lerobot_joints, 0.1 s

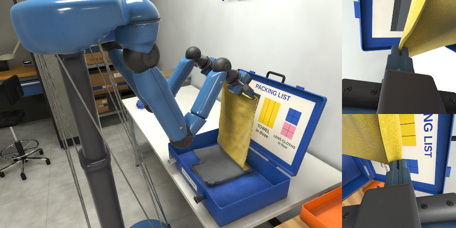R joints -10 15 129 -8 -97 -83, 586 -160 446, 73 -2 -68, 68 -2 73, 3. L joints -23 19 125 -16 -96 -78, 592 65 469, 77 -2 -64, -64 2 -77, 4. Torso joints 842. Base. Camera -133 -923 850, 35 83 -43, 91 -42 -7
{"right_j1.pos": -9.9, "right_j2.pos": 14.9, "right_j3.pos": 128.6, "right_j4.pos": -8.3, "right_j5.pos": -96.9, "right_j6.pos": -83.1, "right_grip.pos": 3, "left_j1.pos": -23.0, "left_j2.pos": 19.5, "left_j3.pos": 125.0, "left_j4.pos": -16.2, "left_j5.pos": -96.1, "left_j6.pos": -77.5, "left_grip.pos": 5, "t1.pos": 841.7, "forward.pos": 0.0, "left.pos": 0.0, "turn_left.pos": 0.0}

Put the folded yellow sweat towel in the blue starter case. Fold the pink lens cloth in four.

{"right_j1.pos": -9.9, "right_j2.pos": 14.9, "right_j3.pos": 128.7, "right_j4.pos": -8.2, "right_j5.pos": -97.4, "right_j6.pos": -83.1, "right_grip.pos": 0, "left_j1.pos": -23.3, "left_j2.pos": 19.5, "left_j3.pos": 125.0, "left_j4.pos": -16.6, "left_j5.pos": -96.7, "left_j6.pos": -77.8, "left_grip.pos": 5, "t1.pos": 841.8, "forward.pos": 0.2, "left.pos": -0.2, "turn_left.pos": 0.0}
